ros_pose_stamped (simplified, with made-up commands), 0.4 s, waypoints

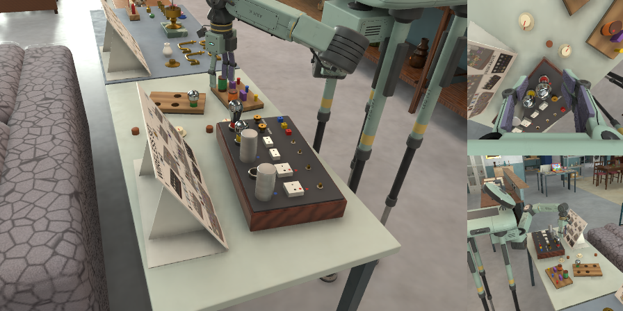R 619 6 227, 0 0 -100, -84 -55 0, 62. Base. Camera 960 1015 727, -29 -75 -60, -94 34 3
pose: {position: {x: 0.6190, y: 0.0057, z: 0.2275}, orientation: {x: -0.880, y: 0.475, z: 0.003, w: 0.001}}
gripper: {position: 0.0622}
base: {forward: 0.0000, left: 0.0000, turn_left: 0.000}

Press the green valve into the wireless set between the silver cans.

pose: {position: {x: 0.6422, y: -0.1412, z: 0.1580}, orientation: {x: -0.880, y: 0.475, z: 0.001, w: -0.002}}
base: {forward: 0.0000, left: 0.0002, turn_left: 0.000}
